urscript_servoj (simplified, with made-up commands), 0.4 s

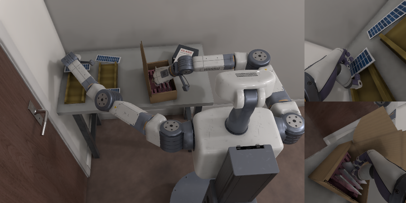R joints 89 -2 -92 87 72 -46 -14, 486 243 868, 42 9 -90, -19 98 1, 0, tips 14 41 124, 23 54 125, 6 54 125, -10 43 56, -22 42 51. L joints 72 51 -39 22 68 -54 -43, 655 701 822, 3 21 -98, -100 0 -4, 27, tips 16 -18 107, 16 -77 107, 6 -45 63, -10 -41 56, -22 -41 51. Torso joints 568. Base. Camera -432 289 2049, 56 0 -83, -5 -100 -4
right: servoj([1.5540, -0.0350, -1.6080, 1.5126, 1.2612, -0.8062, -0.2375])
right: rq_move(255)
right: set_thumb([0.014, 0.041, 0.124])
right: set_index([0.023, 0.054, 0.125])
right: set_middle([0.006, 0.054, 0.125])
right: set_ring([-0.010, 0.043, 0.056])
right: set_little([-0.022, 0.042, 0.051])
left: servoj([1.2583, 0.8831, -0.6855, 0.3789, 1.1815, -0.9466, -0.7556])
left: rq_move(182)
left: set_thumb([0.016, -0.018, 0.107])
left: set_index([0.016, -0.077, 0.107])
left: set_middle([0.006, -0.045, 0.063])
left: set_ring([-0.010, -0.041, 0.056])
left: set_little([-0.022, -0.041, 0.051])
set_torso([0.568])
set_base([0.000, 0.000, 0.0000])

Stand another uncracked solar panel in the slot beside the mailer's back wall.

right: servoj([1.5320, -0.0366, -1.6225, 1.5066, 1.2371, -0.7907, -0.2356])
right: set_thumb([0.016, 0.062, 0.115])
right: set_index([0.021, 0.043, 0.120])
right: set_middle([0.005, 0.044, 0.120])
right: set_ring([-0.010, 0.042, 0.056])
right: set_little([-0.021, 0.041, 0.051])
left: servoj([1.2588, 0.8838, -0.6855, 0.3802, 1.1810, -0.9478, -0.7549])
left: rq_move(222)
left: set_thumb([0.017, -0.029, 0.104])
left: set_index([0.018, -0.065, 0.104])
left: set_ring([-0.010, -0.043, 0.056])
left: set_little([-0.021, -0.042, 0.051])
